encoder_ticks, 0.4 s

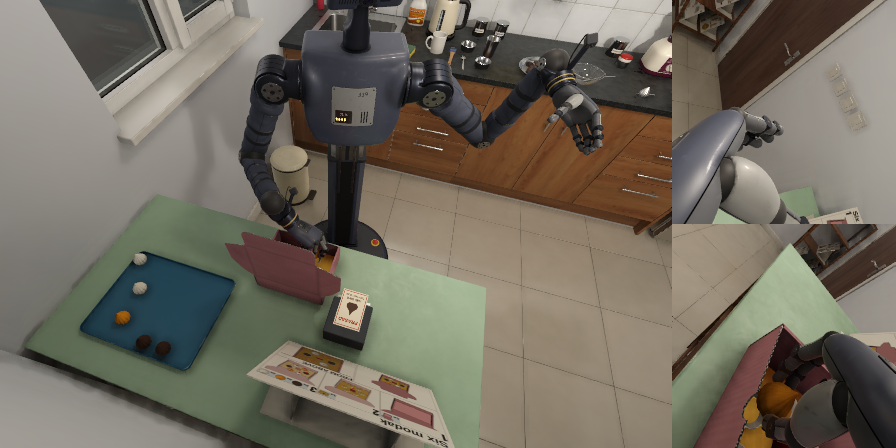R joints -6 23 -15 121 48 -71 -51, 384 -112 61, 20 7 -98, 28 95 12, 31, tips 15 23 125, 23 69 125, 7 68 125, -10 42 57, -21 41 52. L joints -16 43 90 131 83 -91 92, 310 510 502, 85 -50 -18, -45 -86 25, 96, tips 15 12 123, 21 -106 124, 4 -106 125, -13 -107 122, -28 -104 102. Torso joints 832. Base. Camera 934 -46 970, -59 1 -81, -2 100 2
1975,2315,1877,3430,2599,1242,1466,31,15,23,125,23,69,125,7,68,125,-10,42,57,-21,41,52,1869,2542,3069,3539,2992,1017,3097,96,15,12,123,21,-106,124,4,-106,125,-13,-107,122,-28,-104,102,832,0,0,2048

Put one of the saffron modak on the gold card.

1959,2311,1865,3379,2598,1296,1422,16,16,31,123,23,65,125,6,64,124,-10,42,57,-21,40,53,1869,2542,3069,3539,2992,1017,3098,96,15,12,123,21,-106,124,4,-106,125,-13,-107,122,-28,-104,102,832,0,0,2048
